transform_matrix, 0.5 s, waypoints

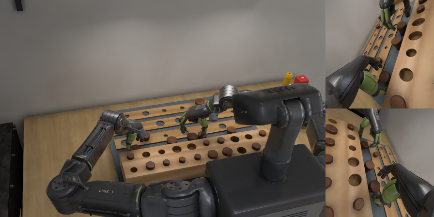R 508 6 88, 2 2 -100, 63 77 2, 59, tips 15 10 124, 24 84 125, 7 84 125, -10 41 66, -21 40 59. L 518 234 65, 3 -2 -100, -73 68 -3, 59, tips 15 -9 124, 24 -83 125, 6 -83 126, -10 -40 66, -21 -40 59. Base. Camera -486 434 1035, 75 -23 -61, -27 -96 3
right matrix: -0.773 0.634 0.016 0.508 0.634 0.773 0.018 0.006 0.000 0.024 -1.000 0.088; gripper: 0.059; thumb: 0.015 0.010 0.124; index: 0.024 0.084 0.125; middle: 0.007 0.084 0.125; ring: -0.010 0.041 0.066; little: -0.021 0.040 0.059
left matrix: -0.680 -0.733 0.028 0.518 -0.734 0.679 -0.016 0.234 -0.008 -0.031 -0.999 0.065; gripper: 0.059; thumb: 0.015 -0.009 0.124; index: 0.024 -0.083 0.125; middle: 0.006 -0.083 0.126; ring: -0.010 -0.040 0.066; little: -0.021 -0.040 0.059
base: 0.000 0.000 0.000

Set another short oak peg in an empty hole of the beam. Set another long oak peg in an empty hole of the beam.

right matrix: -0.773 0.634 0.016 0.508 0.635 0.773 0.018 0.006 0.000 0.024 -1.000 0.071; gripper: 0.036; thumb: 0.015 0.022 0.124; index: 0.024 0.072 0.125; middle: 0.007 0.072 0.125
left matrix: -0.677 -0.735 0.030 0.517 -0.736 0.677 -0.015 0.232 -0.009 -0.032 -0.999 0.049; gripper: 0.036; thumb: 0.015 -0.021 0.124; index: 0.024 -0.071 0.125; middle: 0.006 -0.071 0.126; ring: -0.010 -0.040 0.065
base: -0.001 0.000 0.000
